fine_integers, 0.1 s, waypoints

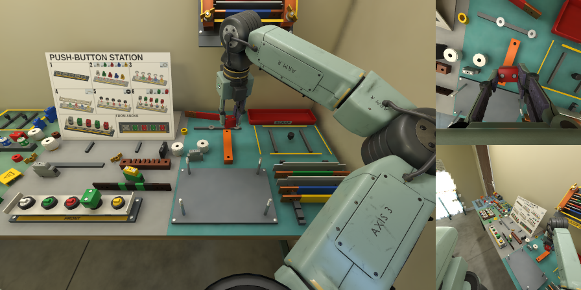R 702 182 135, 11 9 -99, 65 -76 0, 35. Base. Camera 232 31 484, 67 27 -69, 38 -93 0
70159,18231,13501,-28925,-10704,-2030,3483,0,0,0

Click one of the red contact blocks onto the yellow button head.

62269,22834,13985,-26837,-14856,-1853,2695,-52,-6,-1
